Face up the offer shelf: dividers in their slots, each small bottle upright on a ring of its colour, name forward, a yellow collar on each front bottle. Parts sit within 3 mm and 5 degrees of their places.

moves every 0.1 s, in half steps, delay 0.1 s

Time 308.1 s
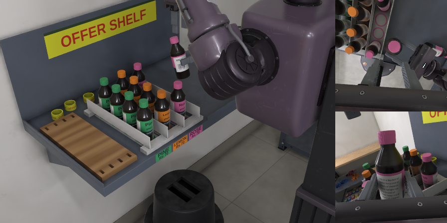C534 R505642538413510451453518586048e631593567 L507615537500600499557500582042e499536460

R502486490517498525500
hold
R500496496
hold
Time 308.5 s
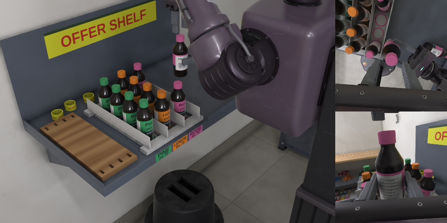C534 R506640537413500450450500587048e630595567 L507615537500600499557500582042e499536460

R501496497501500502500
hold
hold
L501504497
L501514497
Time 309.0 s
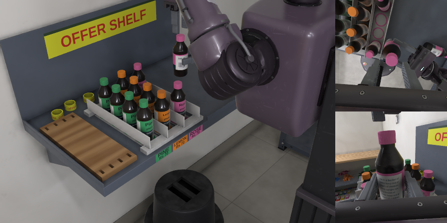C534 R506640537413500450450500587048e631595567 L508615537500600499557500582042e499536460

L501528497
L500538496
L500536496
L500526496
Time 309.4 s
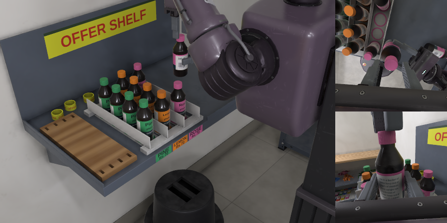C534 R506640537413500450450500587048e631595567 L508621538500600499557501582042e497538462

L502514495
L502502495500500500478
L501498497
L499500498
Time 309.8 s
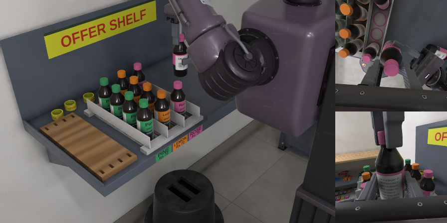C534 R506640537413500450450500587048e631595567 L508625537500600499557501582042e495540462

hold
R498498496
hold
hold
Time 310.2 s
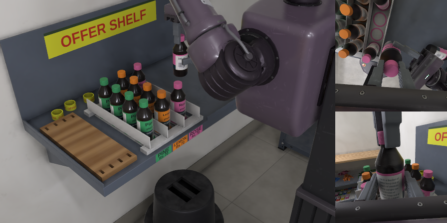C534 R506640537413500450450500587048e630595567 L508625538500600499557501582026e496540463

L502498495
hold
L501498497502500499490
hold
hold
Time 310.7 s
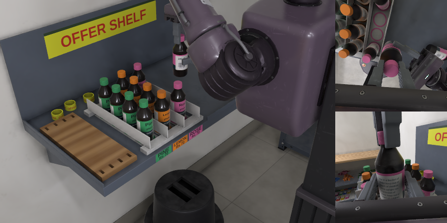C534 R506640537413500450450500587049e630595567 L508625538500600499557500582026e495540463

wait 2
R500498496500500500515 L502498495
hold
L500498496500500500500
L501498497
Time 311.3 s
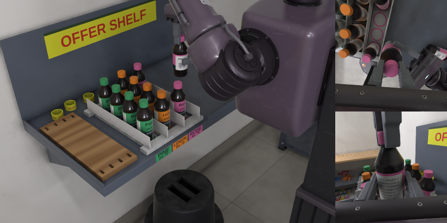C534 R506640536413500450450500587049e630595567 L508625537500600499557500582026e495540462

hold
hold
R506500499 L498498496500494500500
R515498504 L496498495500486500500
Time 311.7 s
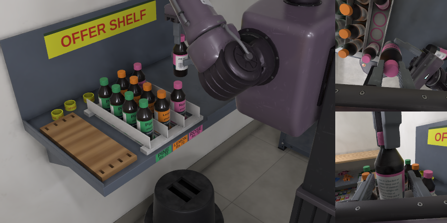C534 R506640537413500450450500587064e630595567 L508625538500600499557501582026e495540463

R525498510499500498500 L489498496500466500500
R535498519 L480496496501438502500
R535500519492500488500 L476498496501420502500e491506500
R523502511481502469500 L471498496502410499500e493504499
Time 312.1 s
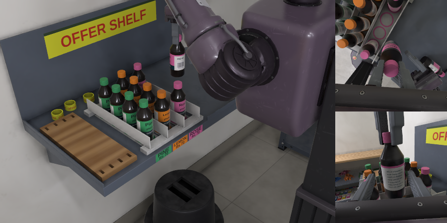C534 R512640540413501450450502587064e636594566 L505625538500600499525501597026e493542463

R517500512470504452500 L471496494502408499500e494504501
R521498521461508437500 L469496495500406500500e494508505
R528498531455516428494 L471498496500406500500e498506505
R532500536456522426500 L472498498500406500500e499506503
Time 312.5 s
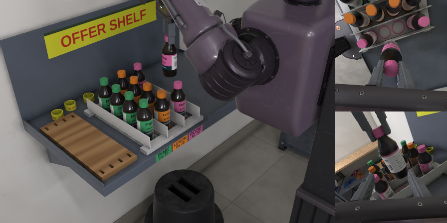C534 R517640545416523451464542583064e644590562 L498625538500600500455500589026e491543462

R536500534458528425500 L472496498501406502500e501502502
R535498536458534427500 L471498496501406502500e497506504
R535502536462540430500 L469498495500406500500e497506504
R535508536465544430500 L469498495502406499500e494510505
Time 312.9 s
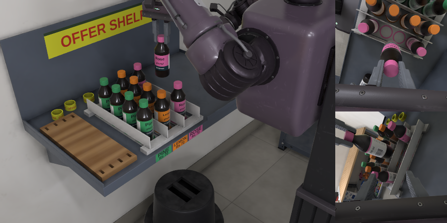C534 R524640554426552458516574565058e649587559 L492625538500600500407500537026e490543462

R537518536468550433500 L471508496502406499500e492512506
R537530536471554434500 L472526498500406500500e487524510
R538540537474558437500 L474550497500414500500e474542515
R538544537481562441500 L480576496500430500500e467556514
